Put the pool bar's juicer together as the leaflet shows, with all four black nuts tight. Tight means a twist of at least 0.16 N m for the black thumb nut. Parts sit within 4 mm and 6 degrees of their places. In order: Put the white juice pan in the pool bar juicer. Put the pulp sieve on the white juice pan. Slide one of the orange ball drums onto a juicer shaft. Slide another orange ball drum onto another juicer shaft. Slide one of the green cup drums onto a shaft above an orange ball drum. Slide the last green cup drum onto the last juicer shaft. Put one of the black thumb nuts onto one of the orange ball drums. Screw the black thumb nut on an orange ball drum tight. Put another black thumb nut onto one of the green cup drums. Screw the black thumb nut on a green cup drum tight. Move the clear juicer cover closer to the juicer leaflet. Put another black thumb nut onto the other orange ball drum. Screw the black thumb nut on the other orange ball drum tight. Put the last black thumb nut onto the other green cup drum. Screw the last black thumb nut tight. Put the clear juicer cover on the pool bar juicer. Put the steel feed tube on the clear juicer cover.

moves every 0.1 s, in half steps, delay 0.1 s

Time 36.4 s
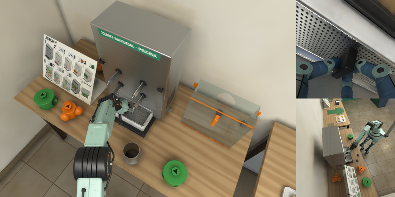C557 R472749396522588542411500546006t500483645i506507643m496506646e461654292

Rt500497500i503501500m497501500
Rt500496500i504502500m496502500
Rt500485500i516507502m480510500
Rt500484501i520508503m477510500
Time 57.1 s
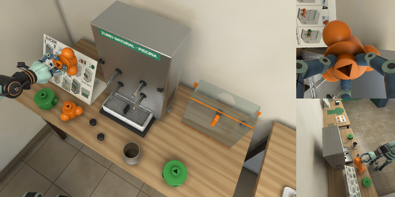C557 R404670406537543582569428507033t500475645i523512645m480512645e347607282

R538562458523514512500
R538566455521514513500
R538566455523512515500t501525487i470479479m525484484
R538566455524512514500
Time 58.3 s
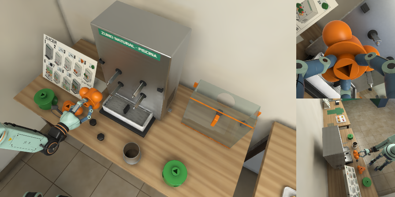C557 R430711378550511586583466456033t500475645i522512645m480512645e372624302

R538546487522504511500
R538532508518502506500
R522516511510502502500
R505504503
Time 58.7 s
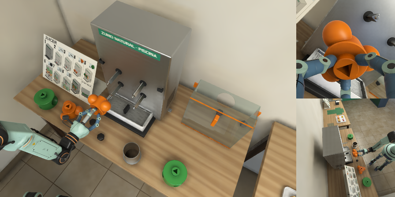C557 R438721374552500586584482449033t500475645i522512645m480512645e384637309

hold
R500498500t501525487i470479478m525485485
hold
hold
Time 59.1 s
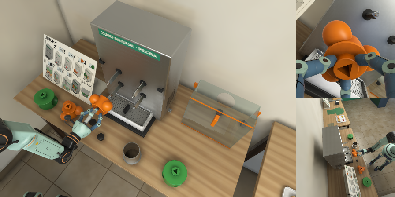C557 R439722375552500585584482449033t500475645i522512645m480512645e385638310

R500498500
R501498502
hold
R500498500
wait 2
R515498511504498502500
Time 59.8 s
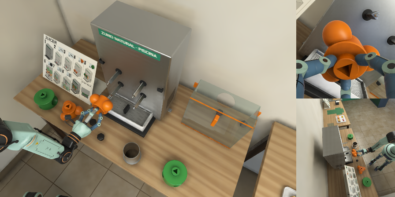C557 R439721375552500585584482449033t500475645i522512645m480512645e385638310

R526498522507498502500
R528500524506500501500t501525487m524485486
R519500520503500500500
R514498520
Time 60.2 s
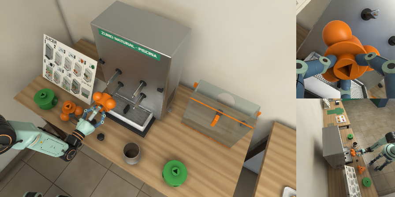C557 R444722379551498586585485449033t500475645i522512645m480512645e386640310

R511498520
R512498521
R512500518
R506498511
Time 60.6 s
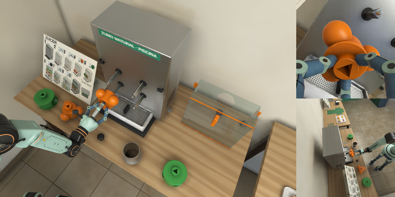C557 R447721383551498586585485449033t500475645i522512645m480512645e387642311

hold
R500498500502500499500
hold
hold
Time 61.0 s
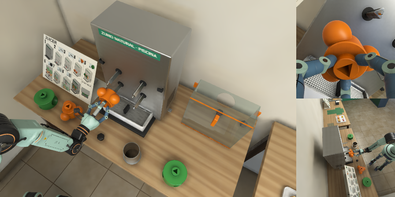C557 R448721385551498586585485449033t500475645i522512645m479512645e387642312

R512498521
R524498542t501525487i469479477m523485486
R531498550
R529498548
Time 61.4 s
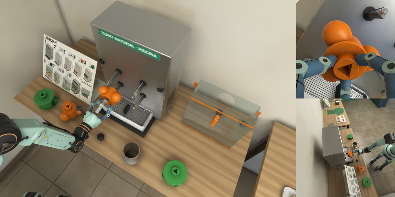C557 R451721391551497586585485449033t500475645i522512645m479512645e388645314

R525498539
R520498530
R515498524
R510498515
